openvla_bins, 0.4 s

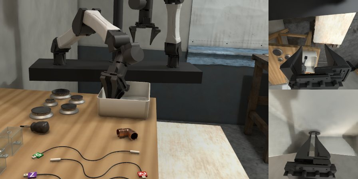R -85 59 1041, -31 86 -41, 92 15 -37, 13. L 36 -216 1328, -6 96 27, 99 2 14, 75. Camera 384, 5 -96 -29

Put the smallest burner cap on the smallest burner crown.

141 129 129 135 96 115 45 128 128 128 128 128 128 255
